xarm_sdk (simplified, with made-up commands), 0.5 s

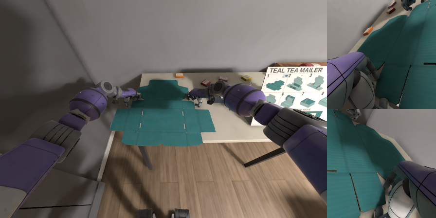R 657 -186 -1, 9 8 -99, 71 70 12, 28, tips 17 17 107, 16 76 108, 6 44 74, -10 40 66. L 659 190 -2, 8 -8 -99, -70 71 -12, 28, tips 15 -17 107, 16 -76 108, 6 -43 74, -10 -40 66. Base. Head 0 50. Camera 166 0 521, 64 0 -77, 0 -100 0
right.set_servo_cartesian([657.5, -186.0, -0.7, 173.2, 0.5, 134.7])
right.set_gripper_position(247)
right.move_thumb(16.7, 17.2, 106.5)
right.move_index(16.1, 76.3, 107.6)
right.move_middle(6.1, 43.9, 74.5)
right.move_ring(-9.9, 40.3, 66.0)
left.set_servo_cartesian([658.9, 189.7, -2.4, -173.3, 0.2, -135.4])
left.set_gripper_position(247)
left.move_thumb(15.5, -16.8, 106.6)
left.move_index(16.2, -76.1, 107.8)
left.move_middle(6.1, -43.3, 74.3)
left.move_ring(-10.0, -40.2, 66.2)
base.move(0.0, 0.0, 0.0)
head.move(0.0, 49.9)

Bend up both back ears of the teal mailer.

right.set_servo_cartesian([653.3, -179.8, 8.4, 172.9, 0.2, 134.2])
right.set_gripper_position(243)
right.move_thumb(20.8, 17.1, 106.3)
right.move_index(16.3, 76.1, 108.1)
right.move_middle(6.1, 44.1, 74.2)
right.move_ring(-10.5, 40.2, 65.8)
left.set_servo_cartesian([657.6, 184.3, 8.2, -172.9, -0.2, -135.9])
left.set_gripper_position(231)
left.move_thumb(18.6, -19.0, 105.6)
left.move_index(16.0, -76.0, 107.8)
left.move_middle(6.1, -43.2, 73.9)
left.move_ring(-10.0, -40.6, 65.6)
base.move(0.1, -0.2, 0.0)
